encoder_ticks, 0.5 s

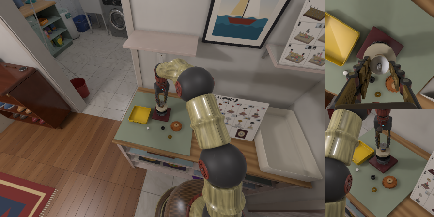R joints -19 35 21 69 0 55 -5, 696 228 1003, -1 -1 -100, 40 -92 0, 41. Torso joints 286. Camera 55 198 1769, 60 2 -80, 4 -100 0
1833,2450,2285,2834,2047,2676,1995,41,286

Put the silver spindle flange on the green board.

1808,2359,2295,2904,2044,2680,2023,31,286
